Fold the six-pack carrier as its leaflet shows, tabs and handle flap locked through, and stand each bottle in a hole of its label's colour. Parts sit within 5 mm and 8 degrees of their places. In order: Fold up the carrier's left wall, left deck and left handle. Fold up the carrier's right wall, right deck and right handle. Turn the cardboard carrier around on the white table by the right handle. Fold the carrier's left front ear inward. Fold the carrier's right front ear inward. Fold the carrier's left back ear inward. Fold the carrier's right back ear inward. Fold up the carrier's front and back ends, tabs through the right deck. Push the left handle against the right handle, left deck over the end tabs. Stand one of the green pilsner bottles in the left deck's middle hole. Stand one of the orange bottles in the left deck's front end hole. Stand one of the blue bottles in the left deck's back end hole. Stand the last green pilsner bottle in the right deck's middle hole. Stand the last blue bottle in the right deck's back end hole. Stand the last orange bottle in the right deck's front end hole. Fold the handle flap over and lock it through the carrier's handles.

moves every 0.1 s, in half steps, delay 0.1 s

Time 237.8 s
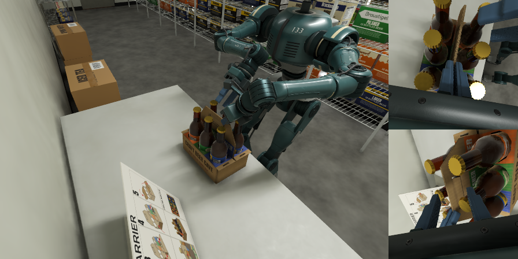C541 R521616421441571460558571540046e531588513 L524623403469583547583500555003e613578397

hold
hold
R485518489
R469536478
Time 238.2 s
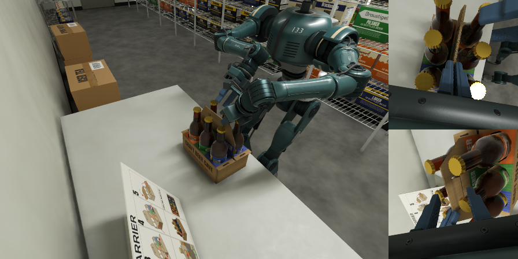C541 R521616421441571460558571540046e531588513 L523623403469583547583499555003e613578397

R468542475
R471536478
R476530484
R481524486498500501484
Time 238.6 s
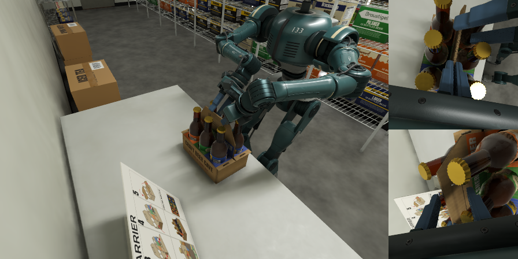C541 R514624416442571461558570541046e533591511 L523623403469583547583499555003e613578397

R487512490
R494504496500500500470
R494500496
R493500494500500500490
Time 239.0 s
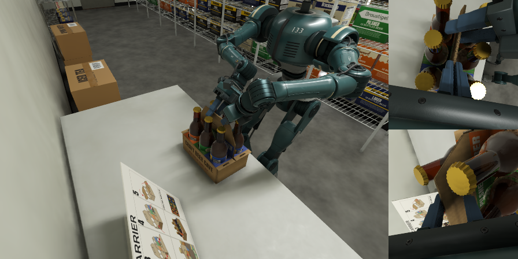C541 R511627414441570460558571540028e535593510 L523623403470583547583499555003e613578397

R491506493502500499490
R488504492500500500491
R491500493500500500482
hold
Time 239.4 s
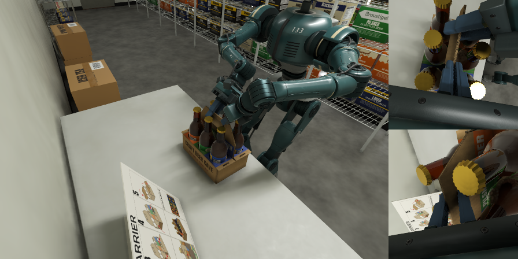C541 R510626413442571461559570541016e536592509 L523623403469583547583500555003e613578397

hold
R491498493490500513500
R489496494483500522500
R489494494479500528500
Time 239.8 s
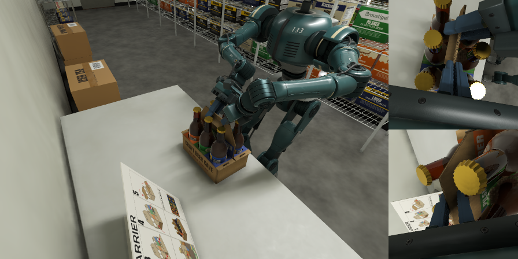C541 R510626413441571460558571540015e536592509 L523623403469583547583500555003e613578397

R491492495480500530500
R491492495480500530500
R494490496479500528500e490508513
R494490496479500528500e493508509
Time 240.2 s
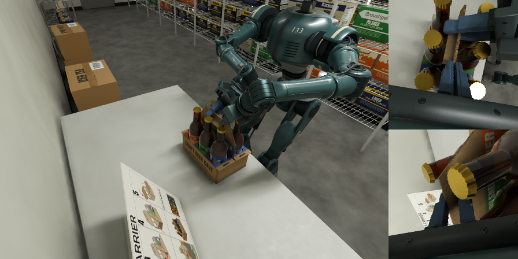C541 R509625413431554453544584531017e533595512 L523623403469583547583500555003e613578397

R494490496480500530500e497512508
R495490498480500530500e498510505
R497488499479500528500
R497488499479500528500
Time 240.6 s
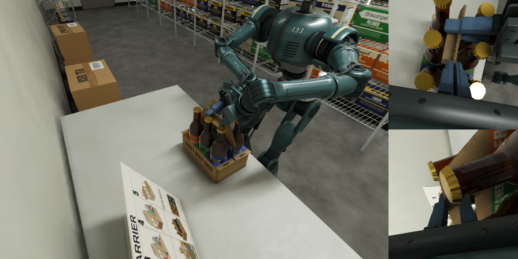C541 R509624412423535447528594520018e532597514 L523623403470583547583499555003e613578397

R500486500479500528500
R501486502481500528500
R503486503481500528500
R504486505479500528500
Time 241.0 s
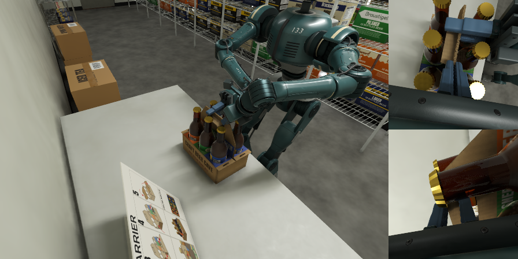C541 R508623412419514444511599509018e533600514 L524623403470583547584499555003e613578397

R504486505480500526500
R504490505487500516500
hold
hold
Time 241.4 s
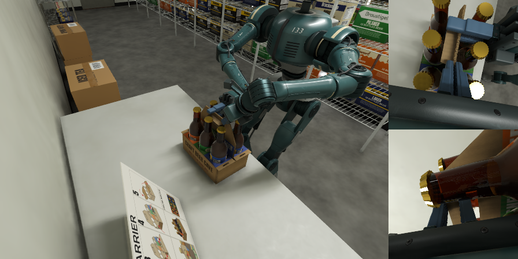C541 R509622412418497443497600499019e534602513 L524623403470583547584499555003e613578397

hold
R502496504495500504510
R502496504497500503500
R502498504499500503511 L498502494498498501525
R500504500500500500500
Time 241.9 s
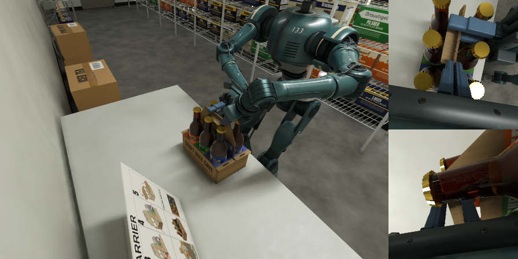C541 R509621413418496443496600498028e534602513 L524623403470583547584500555003e613578397

L498502496500500500500
hold
R503500503502500499500 L500496500
R515502511503500497500 L504476494
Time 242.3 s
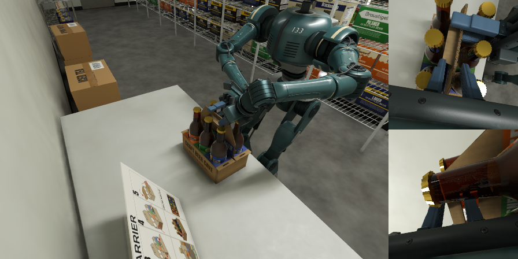C541 R509621413418496443496600498031e534602513 L523623402469583547583500555028e613578397

R528500521502502495500 L510454487500500500510
R540500528502500495500e490494507 L517444478
R548498532503500497503 L522446471500500500521
R556496539504500494500 L523450468
